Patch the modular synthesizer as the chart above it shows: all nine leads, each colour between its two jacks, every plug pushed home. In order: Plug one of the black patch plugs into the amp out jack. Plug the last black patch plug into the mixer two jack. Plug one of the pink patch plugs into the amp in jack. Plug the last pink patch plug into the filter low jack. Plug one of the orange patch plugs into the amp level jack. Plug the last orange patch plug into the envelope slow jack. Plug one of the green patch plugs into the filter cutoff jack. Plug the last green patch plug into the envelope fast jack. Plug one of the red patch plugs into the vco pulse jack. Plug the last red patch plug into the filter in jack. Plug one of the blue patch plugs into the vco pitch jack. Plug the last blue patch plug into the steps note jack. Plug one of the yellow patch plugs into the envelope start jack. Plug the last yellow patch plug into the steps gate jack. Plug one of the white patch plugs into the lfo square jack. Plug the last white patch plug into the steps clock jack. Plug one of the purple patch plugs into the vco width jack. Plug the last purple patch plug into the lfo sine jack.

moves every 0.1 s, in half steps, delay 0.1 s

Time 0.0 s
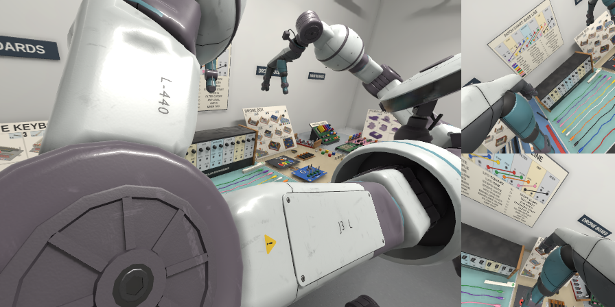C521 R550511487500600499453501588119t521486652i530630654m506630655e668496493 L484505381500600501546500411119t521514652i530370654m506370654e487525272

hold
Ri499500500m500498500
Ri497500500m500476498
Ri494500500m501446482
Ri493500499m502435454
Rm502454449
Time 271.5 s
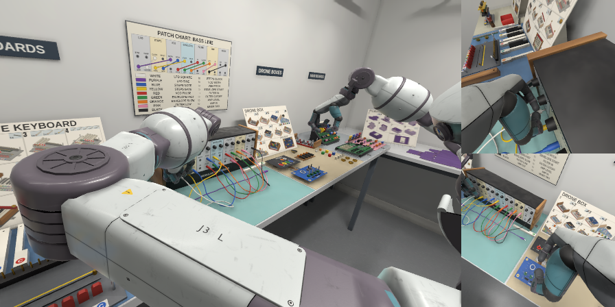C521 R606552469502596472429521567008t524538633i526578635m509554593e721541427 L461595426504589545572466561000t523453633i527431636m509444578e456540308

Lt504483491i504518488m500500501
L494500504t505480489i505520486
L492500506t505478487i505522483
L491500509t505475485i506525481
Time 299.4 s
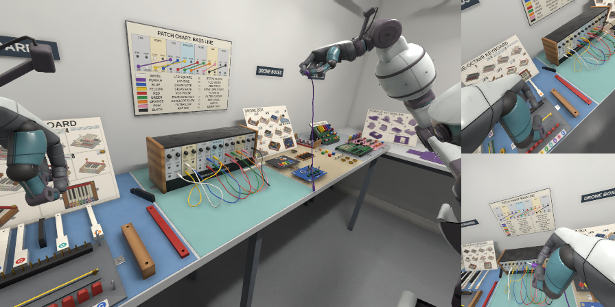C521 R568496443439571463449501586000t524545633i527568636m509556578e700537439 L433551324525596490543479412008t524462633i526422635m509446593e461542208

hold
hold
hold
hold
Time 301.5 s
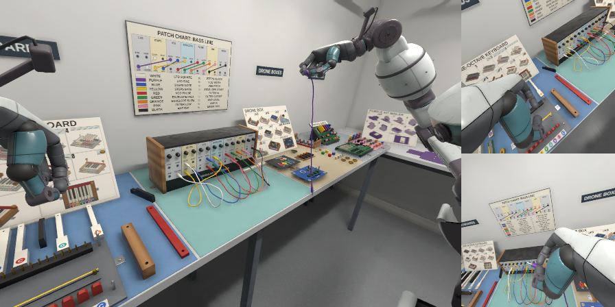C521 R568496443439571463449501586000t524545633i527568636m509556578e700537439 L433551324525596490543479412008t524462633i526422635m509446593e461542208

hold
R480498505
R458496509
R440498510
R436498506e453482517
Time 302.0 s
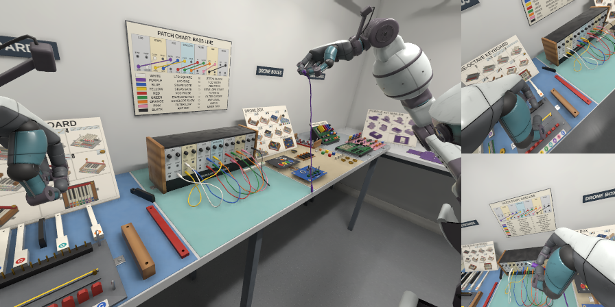C521 R566495444439571463449501586000t524545633i527568636m509556578e696536441 L434551323525596490543479412008t524462633i526422635m509446593e461542208

R437496490e453480515
R440494476t500505498i502494496
R443500457t500506497i502493495
R445500447t500504498i501494496
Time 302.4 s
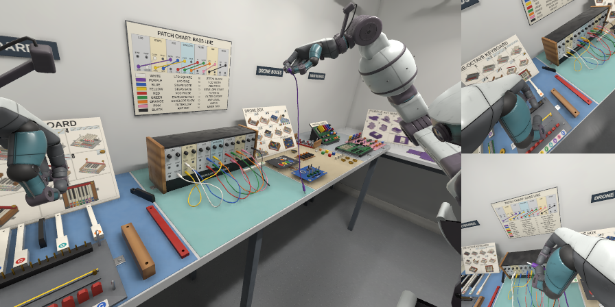C521 R551495443440571463449501586000t524545633i527568636m509556578e686533444 L434551324525596489543479412008t524462633i526422635m509446593e461542208

R448502441
R448502441
R448506439500502500500t500505498e452478507
R446514439500504500500e454476505
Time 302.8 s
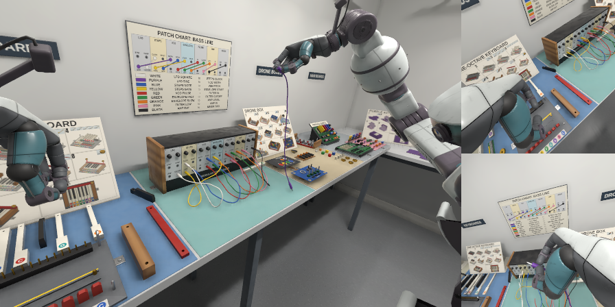C521 R541495433440571463449501586000t524545633i527568636m509556578e675530447 L433551324525596489543479412008t524462633i526422635m509446593e461542208

R442532437502510500500e450480505
R438552438506516498500e440482506
R436568440508520496500e434484506
R436578442508524496500e428482504
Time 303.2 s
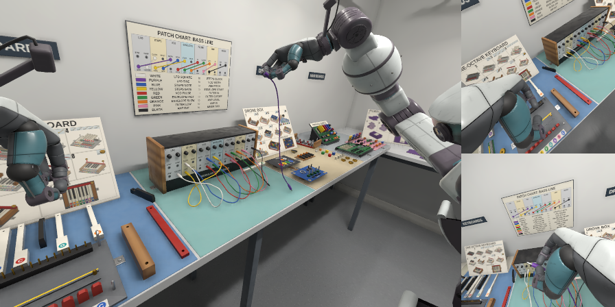C521 R528502419438572469455500589000t524545633i527568636m509556578e665526448 L434551324525596489543479412008t524462633i526422635m509446593e461541208

R437590450508530494500e410482501
R435598460509536491500e398478498
R436610472509542487500t500506497i501493496e379478491
R437618482511546485500t501508497i502492495e367480484
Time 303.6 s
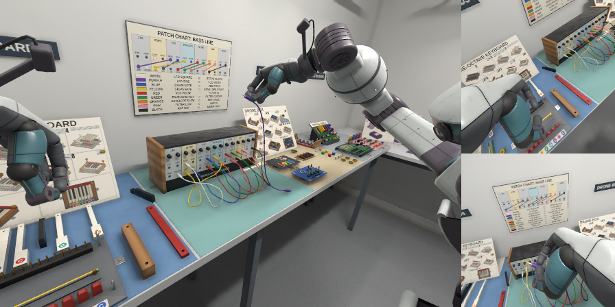C521 R515520409437576486474496597000t524545633i527568636m509556578e647522448 L434551324525596489543479412008t524462633i526422635m509446593e461542208

R437620490511550483500t501509496i502491494e360474474
R442620498509552481500t501510496i502490494e363454458
R450612505507554482500t501511495i502489493e370442446
R459604515507554480500e382442441
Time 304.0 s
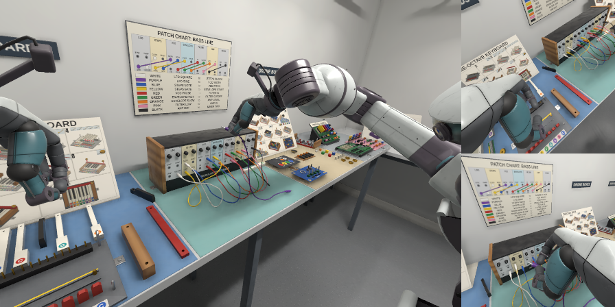C521 R503545408445583512507491599000t524545633i527568636m509556578e620517443 L433551324525596489543479412008t524462633i526422635m509446593e461541208

R470594526505554480500e392442434
R476586538503554478500e402442430
R485576547501556478500e410464437
R489572551501554480500e415504453
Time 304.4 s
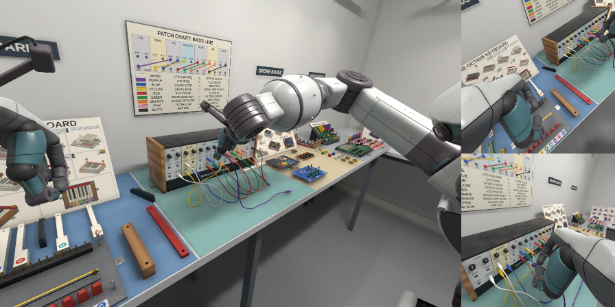C521 R496565413465588532542484589000t524545633i527568636m509556578e598505431 L433551324525596489543479412008t524462633i526422635m509446593e461541208

R485572555499552482500e421522461
R478572559497546482500e423524459
R468556562497534488500e436526466
R459542559498518494500e453532479
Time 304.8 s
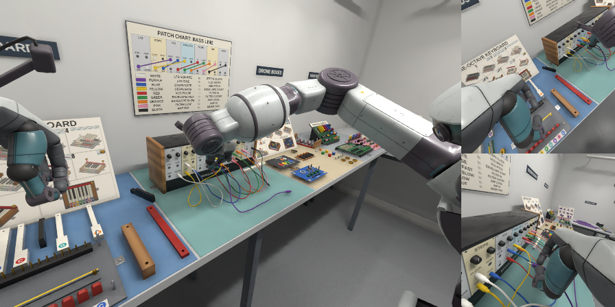C521 R494580425491591540569477568000t524545633i527568636m509556578e582507422 L433551324525596489543479412008t524462633i526422635m509446593e461542208

R459528553
R467518542500500500500
R480508525
R493502508
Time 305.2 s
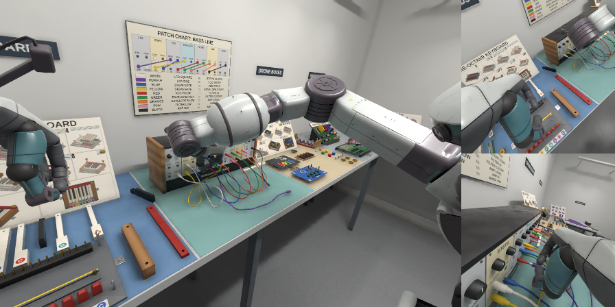C521 R487587436498592539574475562000t524545633i527568636m509556578e574513418 L433551324525596490543479412008t524462633i526422635m509446593e461542208

Rt500509496i502490494
Rt500505497i502493496
R500500500t499504498i501494497
Rt500504498
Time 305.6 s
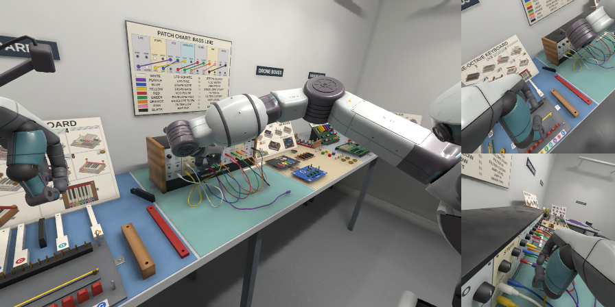C521 R486587437497592540574475563000t524545633i528568636m509556578e573514418 L434551323525596490543479412008t524462633i526422635m509446593e461542208

hold
hold
hold
hold
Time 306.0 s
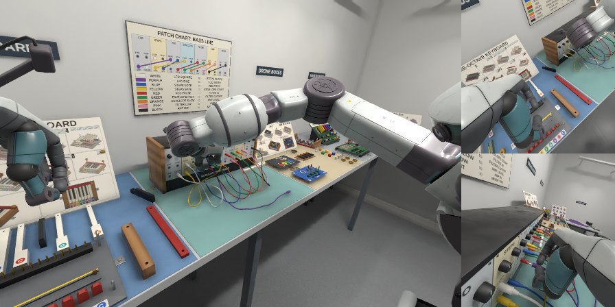C521 R486587437497592540574476563000t524545633i527568636m509556578e573514418 L433551324525596490543479412008t524462633i526422635m509446593e461542208

R493498508498500500500
R483496517
R481496521496502498500
R483496517
